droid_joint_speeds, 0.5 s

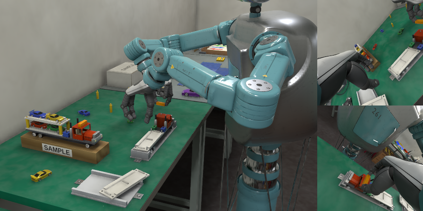R joints 82 17 -74 86 109 -94 -81, 406 -21 120, 0 1 -100, -87 49 0, 19, tips 16 23 124, 16 69 125, 7 45 63. L joints 72 70 -59 125 71 -66 24, 473 252 168, 0 0 -100, -87 50 0, 37, tips 15 -21 124, 24 -72 125, 6 -73 125. Torso joints 264. Base. Camera 407 1248 589, 1 -93 -36, -100 -1 1

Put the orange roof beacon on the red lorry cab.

[-0.04, -0.15, -0.07, -0.10, -0.05, -0.06, -0.19, 0.96, 0.000, 0.000, 0.000, 0.000, 0.000, 0.000, 0.000, 0.000, 0.000, 0.00, 0.00, 0.00, 0.00, 0.00, 0.00, 0.00, 0.61, 0.000, 0.000, 0.000, 0.000, 0.000, 0.000, 0.000, 0.000, 0.000, 0.000, 0.000, 0.000, 0.000]
